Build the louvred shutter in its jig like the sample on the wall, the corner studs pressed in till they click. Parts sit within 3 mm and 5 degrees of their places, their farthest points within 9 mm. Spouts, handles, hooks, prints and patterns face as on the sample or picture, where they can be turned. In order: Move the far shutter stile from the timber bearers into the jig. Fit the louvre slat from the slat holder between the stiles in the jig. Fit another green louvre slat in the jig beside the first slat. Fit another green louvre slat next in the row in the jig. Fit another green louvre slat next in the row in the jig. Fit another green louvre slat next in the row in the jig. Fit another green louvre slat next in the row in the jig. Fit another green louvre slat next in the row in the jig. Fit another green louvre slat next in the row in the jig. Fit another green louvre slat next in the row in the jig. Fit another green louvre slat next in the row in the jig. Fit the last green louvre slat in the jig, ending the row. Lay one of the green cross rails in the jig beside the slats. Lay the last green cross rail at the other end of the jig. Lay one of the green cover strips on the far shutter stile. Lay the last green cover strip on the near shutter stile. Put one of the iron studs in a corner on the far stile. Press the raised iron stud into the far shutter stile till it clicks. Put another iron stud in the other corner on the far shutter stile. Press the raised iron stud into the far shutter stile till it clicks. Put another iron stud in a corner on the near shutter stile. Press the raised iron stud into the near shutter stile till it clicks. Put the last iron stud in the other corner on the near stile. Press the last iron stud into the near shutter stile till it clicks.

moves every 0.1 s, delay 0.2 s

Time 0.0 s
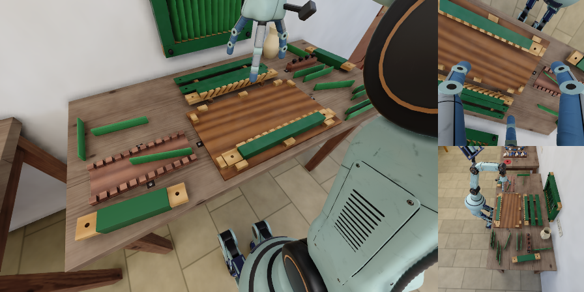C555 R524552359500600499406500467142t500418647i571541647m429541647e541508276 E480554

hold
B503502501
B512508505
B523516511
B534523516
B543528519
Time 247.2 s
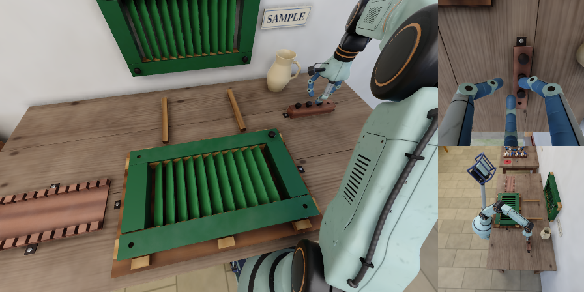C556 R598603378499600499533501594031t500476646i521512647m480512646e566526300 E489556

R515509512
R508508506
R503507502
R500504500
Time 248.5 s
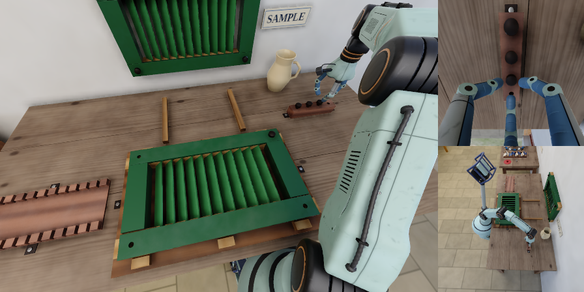C556 R609609386500600499533501594031t500476646i521512647m480512646e573536308 E489556

R500514500
R500510500
R500506500
R500503500
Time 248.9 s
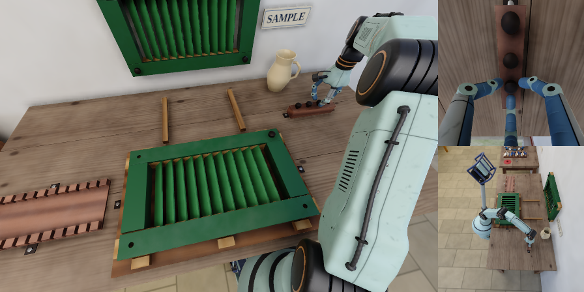C556 R609616387500600499533501594031t500476646i521512647m480512646e573537309 E489556

hold
hold
hold
Rt500512500i489494500m510494500
hold
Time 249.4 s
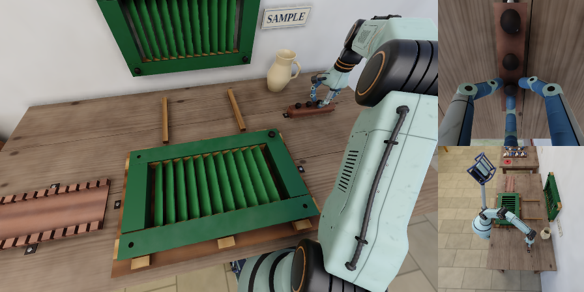C556 R609617387500600499533501594031t500476646i521512647m480512646e574537309 E489556

Rt500507500i494497499m505497500
Rt500505496i492495494m508495494
Rt500511492i484490488m517490488
R500500500t500516490i479487485m522487485
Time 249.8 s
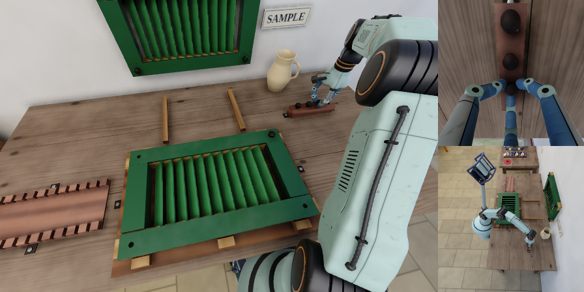C556 R609617387500600500533501594020t500483648i516510648m484509648e574537309 E489556

R500497500i480489487m520489487
R500493500t500515492i480489488
R500489500
R500486499m519489488
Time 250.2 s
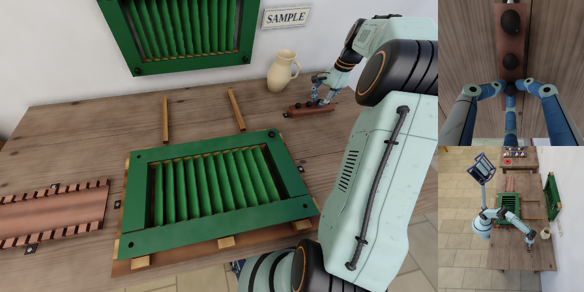C556 R609616387500600499533501594018t500483646i515508646m485508646e574537309 E489556

R500484500
R500482500
R498480499
R494474498
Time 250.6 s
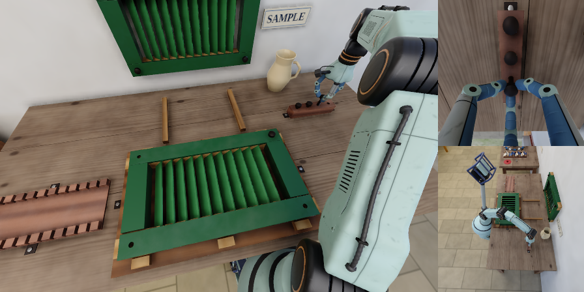C556 R609610387500600500533500594018t500483646i515508646m485508646e573536308 E489556

R483474494
R467480487
R453487481
R445494478
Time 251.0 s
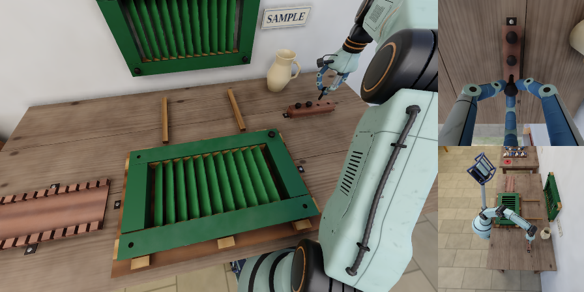C556 R604600385500600500533500594018t500483646i515508646m485508646e571533306 E489556

R442497477
R441498477
R442498478
R442498478
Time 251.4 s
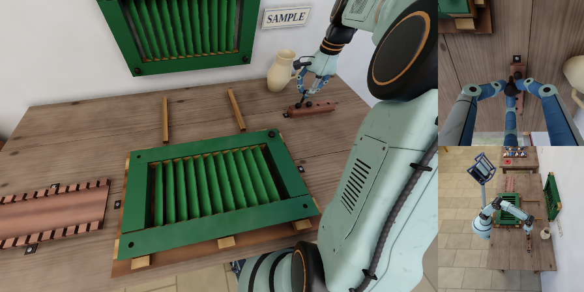C556 R579597375500600500533500594018t500483646i515508646m485508646e559520294 E489556

R441498477
R441497477
R442497477
R441498477
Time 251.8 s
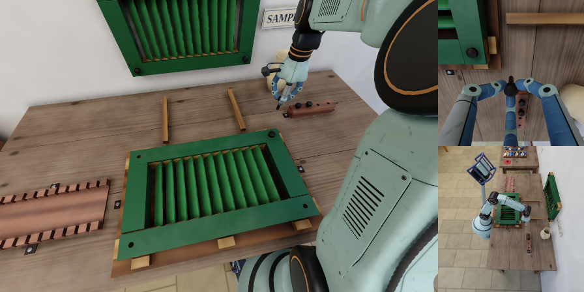C556 R554596366501600500533500594018t500483646i515508646m485508646e550513283 E489556

R442498478
R441498478
R441498478
R442498477
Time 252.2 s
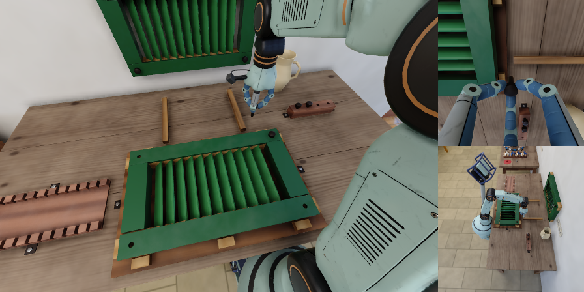C556 R528595356501600500533500594018t500483646i515508646m485508646e545509274 E489556

R441498477
R441498478
R440498478
R441498478
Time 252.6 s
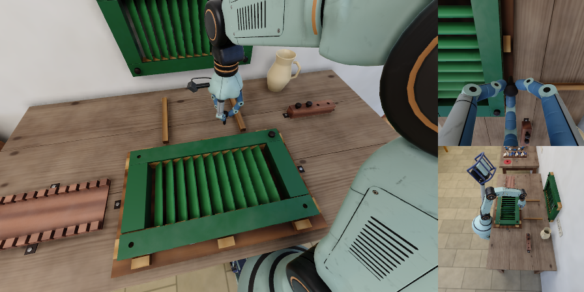C556 R502594346501600500533500594018t500483646i515508646m485508646e541509271 E489556

R441498478
R441499478
R440499478
R442498478
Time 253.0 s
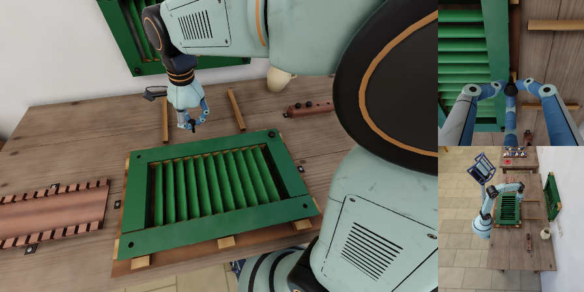C556 R476594336501600500533500594018t500483646i515508646m485508646e533510273 E489556

R446498479
R450499481
R455500483
R463502486
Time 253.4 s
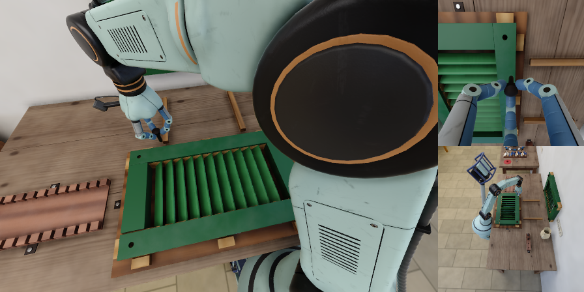C556 R451593327501600500533500594018t500483646i515508646m485508646e521515276 E489556

R471505489
R479509492
R487511495
R494509498
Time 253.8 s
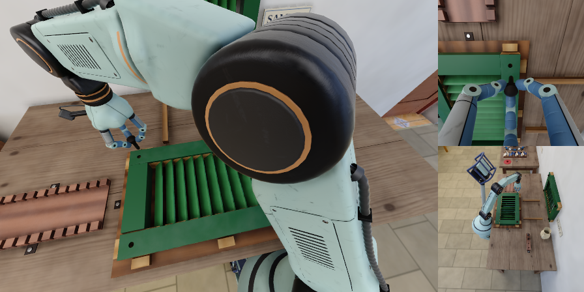C556 R436594321501600499533500594018t500483646i515508646m485508646e510521277 E489556

R499506500
hold
hold
hold
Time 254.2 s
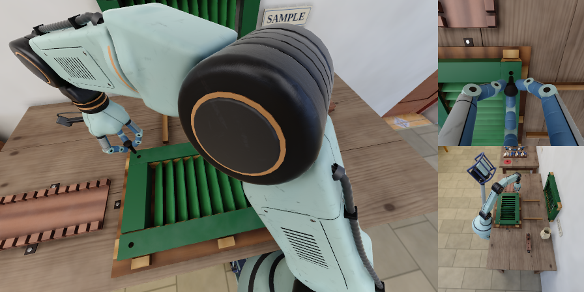C556 R433598320501600499533500594018t500483646i515508646m485508646e507522278 E489556

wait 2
R500503500
R500507500
R500511500i481489489m520489488
R500512500
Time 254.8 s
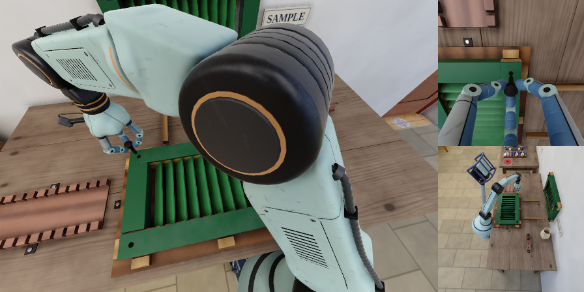C556 R433599320501600499533500594018t500483646i515508646m485508646e507522278 E489556

R500511500
R500507500
R500505500
R500505500
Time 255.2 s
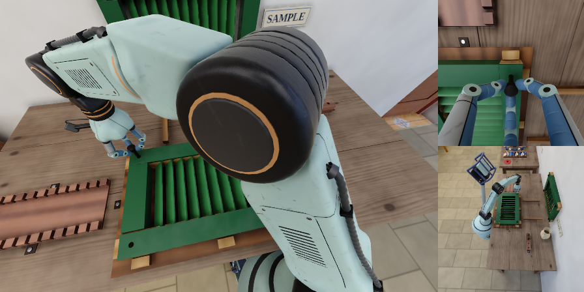C556 R433604320501600499533500594018t500483646i515508646m485508646e507523278 E489556

R500507500
R500509500
R500511500
R500512500
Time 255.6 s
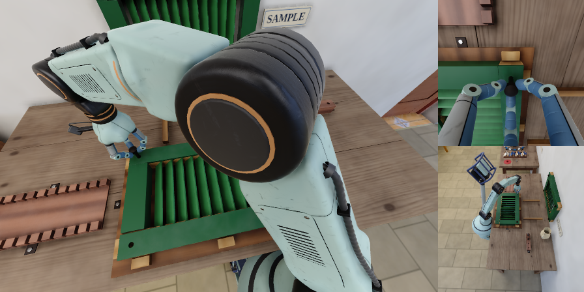C556 R433607320501600499533500594018t500483646i515508646m485508646e506523278 E489556

R500512500
R500513500
R500512500
R500512499
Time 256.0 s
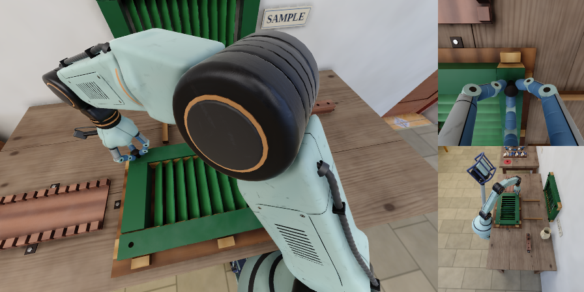C556 R433611321500600500533500594018t500483645i515508646m485508645e506524279 E489556

R499509500
hold
hold
hold
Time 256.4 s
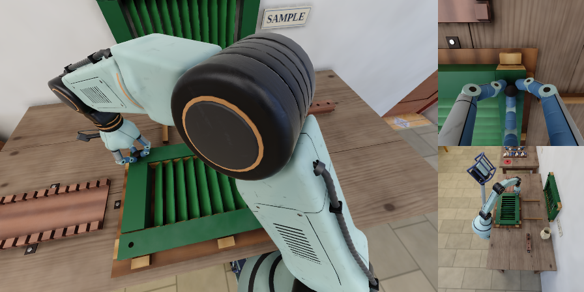C556 R433613320501600500533500594018t500483645i515508646m486508645e505525280 E489556

R500501500t500508497i490494495m510494495
R500500500t500500501i499500500m501500500
Rt500498500i502501500m498501500
R500500500
R500498500
R500494500
R500490500
R500488499
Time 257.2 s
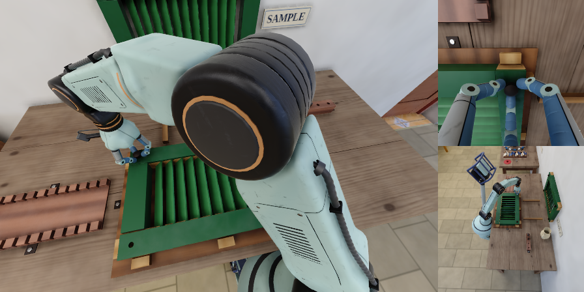C556 R433613320501600499533500594023t500480646i518509646m483509646e505525279 E489556

R500490500i501501500
R499494500t500499500m499501500
R500497500t500498501m498501501
hold
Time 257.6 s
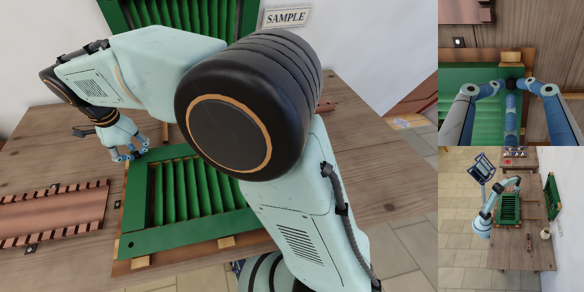C556 R433609320501600500533500594023t500481645i518510646m483509646e506524279 E489556

hold
hold
Rt500504500i496498500m504498500
hold
Rt500505500m504498500
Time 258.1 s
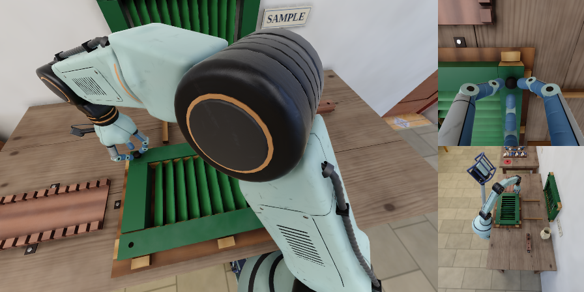C556 R433608320501600499533500594026t500479646i519510646m482510646e506524279 E489556

Rt500504500i496498500m504498500
Rt500504500i496498500m504498500
Rt500504500i496498500m504497500
Rt500504500i496498500m504497500
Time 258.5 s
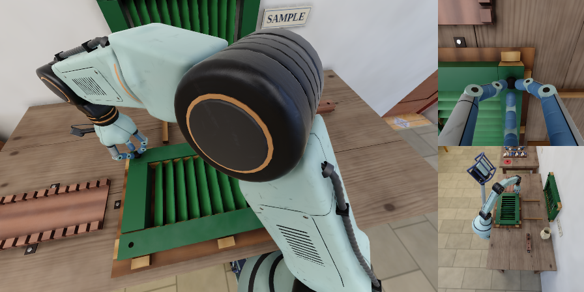C556 R433608320501600499533500594015t500485646i514508646m487508647e506524279 E489556

Rt500504500i496498500m504497500
Rt500504500i496498500m505498500
Rt500504500i496498500m505498500
Rt500505500i496497500m505498500
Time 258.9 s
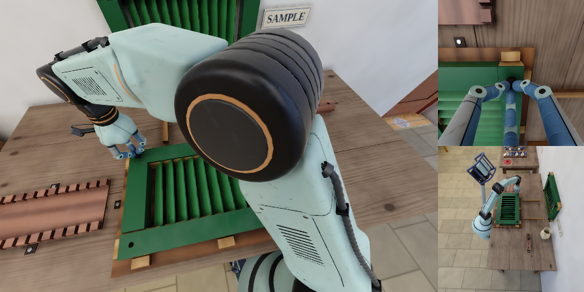C556 R433608320501600499533500594005t500490646i509505647m491505647e506524279 E489556

Rt500505500i495497500
R500502500t500504498i494497497m506496496
R500504500t500505497i493496496m508495495
R500508500t500505497m508495496
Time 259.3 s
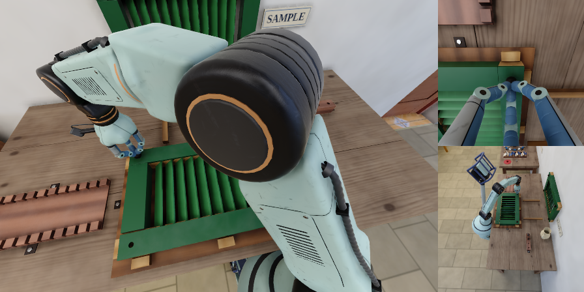C556 R433608320501600499533500594000t500493648i507504648m493504648e506524279 E489556

R500512500
R499515500
R499516500
R499517499
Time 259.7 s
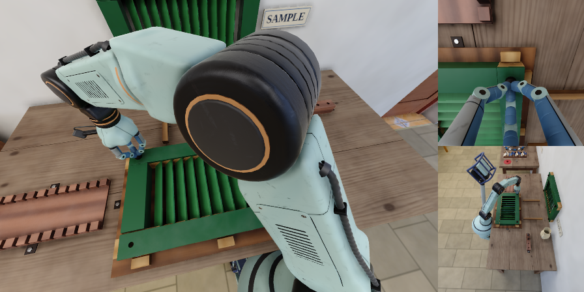C556 R433610321501600500533500594000t500493647i507503647m494503648e506524279 E489556

R498519499
R498520499t500508497i490496496m511495495
hold
R498519499i490496495
R498517499t500508496
R498514499
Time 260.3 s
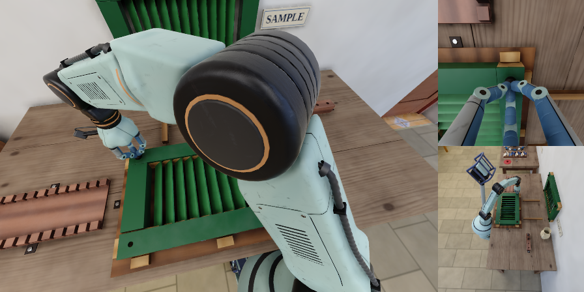C556 R433610321500600500533500594000t500493647i508503647m494503647e505524279 E489556

R498510499
R499507499
R499506500
R499505500
Ri490495495
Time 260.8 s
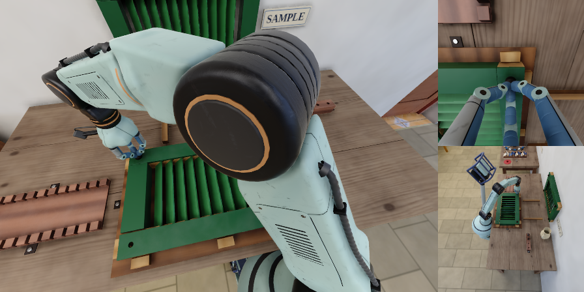C556 R433610321501600500533500594000t500493647i508503647m494503648e506524279 E489556

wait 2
R499502500t500505497i492496496m508496495
R499498499t500496499i501501498m499501498
R499490500t500487499i510506499m489507498
R499482500t500484500i514508500m486508499
R500482500
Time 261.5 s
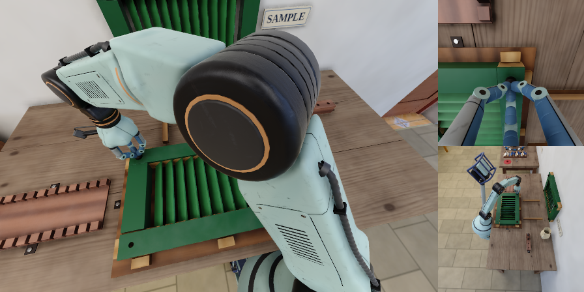C556 R433610320501600499533500594000t500492647i507504647m494504647e506524279 E489556

R500485500
R500489500
R500493500
R500497500
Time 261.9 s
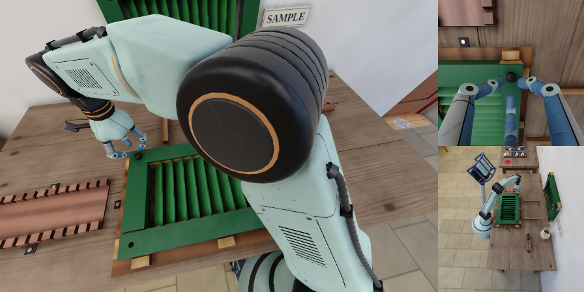C556 R433603320501600499533500594030t500477647i520511647m481511646e507523278 E489556

hold
hold
hold
B497497503
B493491507
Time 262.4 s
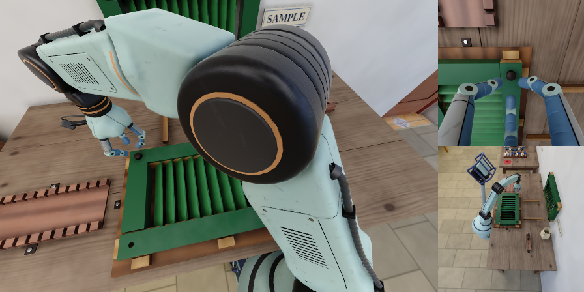C556 R433601320501600499533500594031t500476647i521512647m480512646e507523278 E489556

B488484512
B483478516
B480473520
B477469523
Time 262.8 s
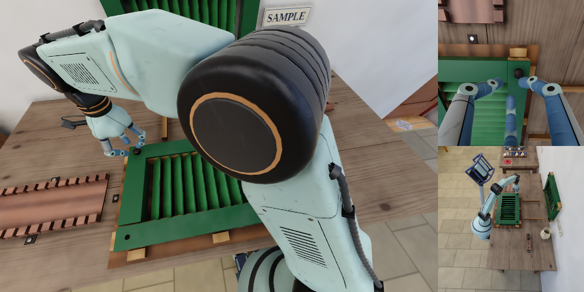C556 R433601320501600499533500594031t500476647i521512647m480512646e506523279 E489556

B476466525
B475465526
B475465526
B476467525
